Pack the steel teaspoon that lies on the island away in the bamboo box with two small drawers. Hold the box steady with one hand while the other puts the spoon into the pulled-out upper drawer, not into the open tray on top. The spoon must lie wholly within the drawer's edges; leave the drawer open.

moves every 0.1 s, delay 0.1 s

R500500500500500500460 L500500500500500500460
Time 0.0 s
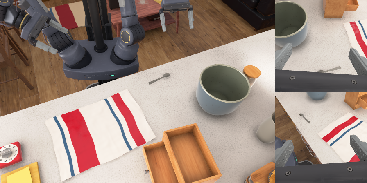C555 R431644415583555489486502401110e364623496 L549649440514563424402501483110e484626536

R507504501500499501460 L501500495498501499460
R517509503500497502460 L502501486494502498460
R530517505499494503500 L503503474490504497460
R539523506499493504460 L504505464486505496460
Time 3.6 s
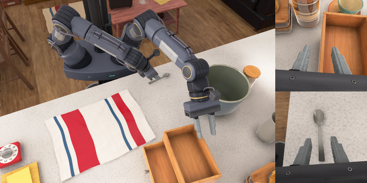C555 R530714431550582528549500413036e432636441 L565675328520568430404500473040e514639439

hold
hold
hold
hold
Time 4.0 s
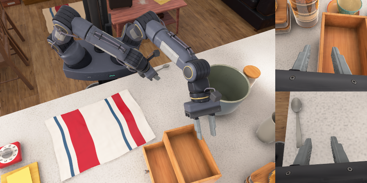C555 R530715432550582528549500413036e432636441 L565675328519568430404500474040e515641438

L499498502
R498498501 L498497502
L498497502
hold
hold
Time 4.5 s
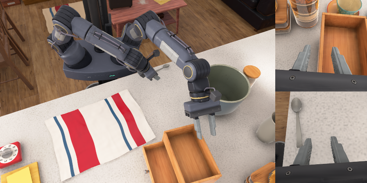C555 R529714432550582528549500413036e432636441 L565674328519568429404500474040e515640438

R499504511501499498500
R499509523502498496500
R499511531503497495500
R499510532502498495500
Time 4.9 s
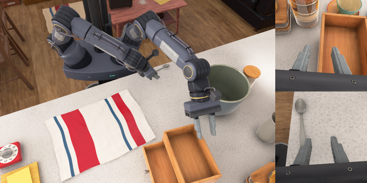C555 R529717436552580530550500413036e431636440 L565674328519568429404500474040e515640438

R499509528502498497500
R499508521501499498500
R499510511
R499510505
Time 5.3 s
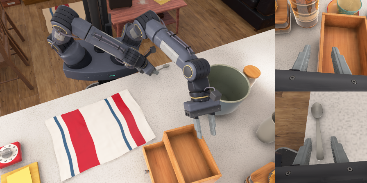C555 R529721447555577534552500415036e431636440 L565674328519568429404500474040e515640438

R499506501
hold
hold
R499501500500500500464
hold
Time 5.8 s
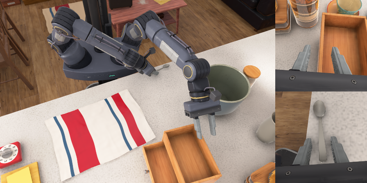C555 R529723448555576534552500415036e431637439 L565674328519568429404500474040e515640438

hold
hold
hold
hold
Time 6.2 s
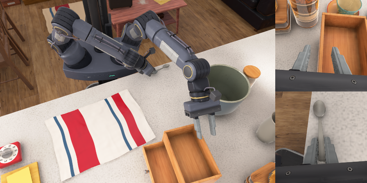C555 R529723448555576534552500415012e431637439 L565674328519568429404500474040e515640438

hold
hold
R497492491499503497500
R494482481499506494500
R491474472500510490500
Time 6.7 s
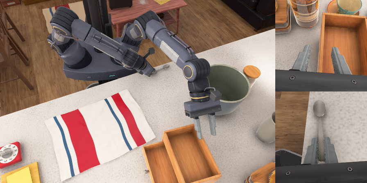C555 R529721445558575532550498413011e430637439 L565674328519568429404500474040e515640438

R489472468501513488500
R488475466501515487500
R489479467501515487500 L499501500
R488482466500516488500 L500510495501500500500
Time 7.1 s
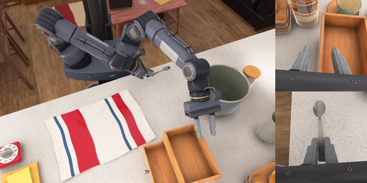C555 R525711432575564520532492405011e416634435 L565674328519568429404500474040e515640438

R487483464500516489500 L501520490502500501500
R487484463499516489500 L501525487502500501500
R486485463499517490500 L502523488502500500500
R485485462498518491500 L501519490
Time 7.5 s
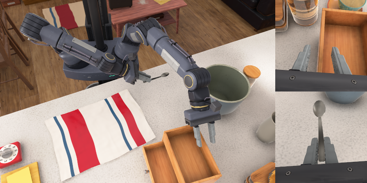C555 R520704416586550500507489401011e403637429 L565683324519570431404500473040e517645434

R484484462497518493500 L501513492500500500460
R484484461498518494500 L500506496
R483484461498518494500
R482484460498519495500
